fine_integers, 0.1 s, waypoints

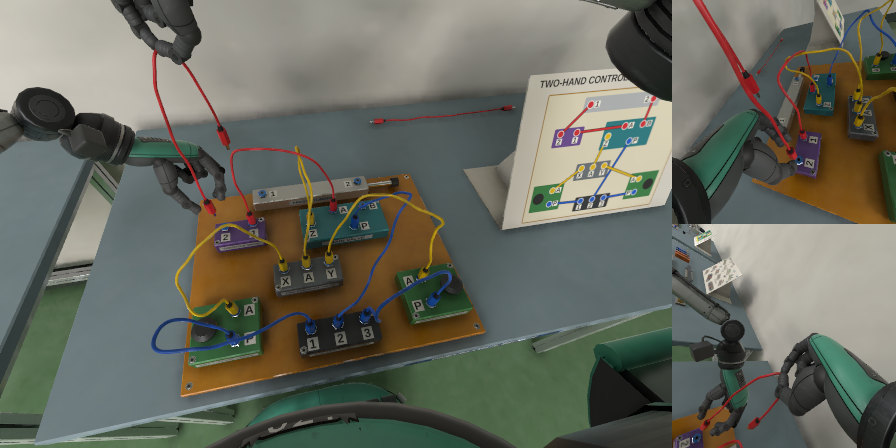R 508 112 1156, 26 30 -92, 59 70 40, 0, tips 18 39 107, 19 52 108, 7 45 63, -10 43 56, -22 42 51. L 486 137 923, -27 -20 -94, -58 81 0, 29, tips 15 -25 125, 24 -69 126, 7 -69 125, -10 -40 66, -21 -39 59. Base. Head -11 49. Camera 117 -15 1315, 57 -13 -81, -20 -98 2
50792,11196,115630,10035,27693,5733,0,1784,3858,10680,1914,5155,10792,652,4471,6283,-999,4327,5569,-2183,4166,5082,48645,13704,92313,8585,-26815,1526,2913,1518,-2452,12468,2384,-6879,12558,675,-6850,12521,-958,-3977,6574,-2128,-3900,5938,0,0,0,-1986,8518

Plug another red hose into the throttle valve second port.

50852,11161,115593,9927,27728,5642,0,1850,4592,10237,2094,4522,10347,651,4454,6258,-1011,4354,5552,-2135,4142,5130,48098,13415,92075,8668,-26844,1488,2897,1514,-2454,12469,2382,-6883,12556,672,-6854,12518,-964,-4004,6491,-2077,-3919,5920,-31,-2,2,-1979,8519
